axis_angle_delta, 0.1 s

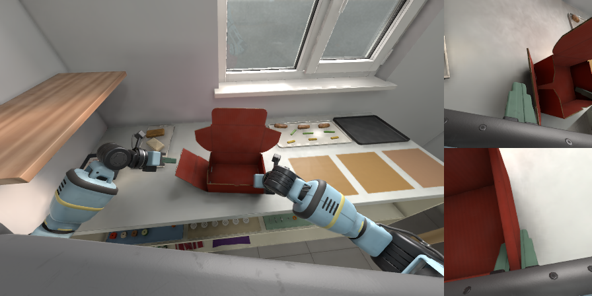R 490 -138 25, 50 2 -86, 4 -100 0, 9. L 505 242 111, 51 -51 -69, -28 -86 43, 0. Base. Head 5 46. Camera 139 7 585, 69 6 -72, 9 -100 0

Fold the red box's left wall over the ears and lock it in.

right position: 0.0 0.0 -0.2; rotation: 0.91 -0.42 -0.02 0.2; gripper: 0.4
left position: 0.0 -0.2 -0.5; gripper: 0.1
base: 0.0 0.0 0.0
head: -0.1 -0.2
